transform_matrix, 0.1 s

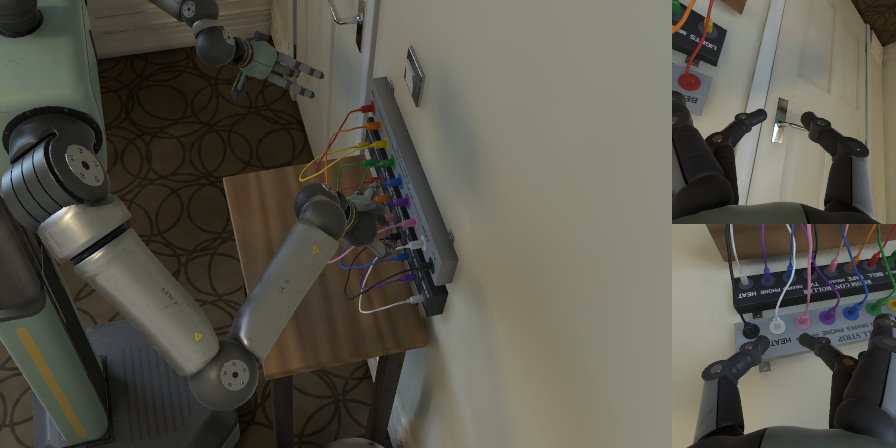R 592 -157 285, 62 16 -76, -7 99 15, 33, tips 0 -26 145, 23 97 134, 0 25 146, -23 94 135. L 501 327 278, 66 35 -67, -54 84 -9, 39, tips 0 29 145, 23 -103 129, 0 -28 147, -23 -103 129. Base. Camera 241 -971 1551, 17 55 -82, 97 -24 4
right matrix: -0.778 -0.068 0.625 0.592 0.043 0.986 0.161 -0.157 -0.627 0.152 -0.764 0.285; gripper: 0.033; thumb: 0.000 -0.026 0.145; index: 0.023 0.097 0.134; middle: 0.000 0.025 0.146; ring: -0.023 0.094 0.135
left matrix: -0.527 -0.541 0.655 0.501 -0.424 0.836 0.349 0.327 -0.737 -0.094 -0.670 0.278; gripper: 0.039; thumb: 0.000 0.029 0.145; index: 0.023 -0.103 0.129; middle: 0.000 -0.028 0.147; ring: -0.023 -0.103 0.129
base: 0.000 0.000 0.000

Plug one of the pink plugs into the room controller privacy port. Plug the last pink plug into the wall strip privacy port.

right matrix: -0.749 0.063 0.659 0.573 0.142 0.988 0.067 -0.194 -0.647 0.144 -0.749 0.283; gripper: 0.040; thumb: 0.000 -0.030 0.145; index: 0.023 0.102 0.130; middle: 0.000 0.028 0.146; ring: -0.023 0.100 0.131
left matrix: -0.527 -0.541 0.656 0.501 -0.424 0.836 0.349 0.327 -0.737 -0.094 -0.670 0.279; thumb: 0.000 0.030 0.145; middle: 0.000 -0.027 0.147
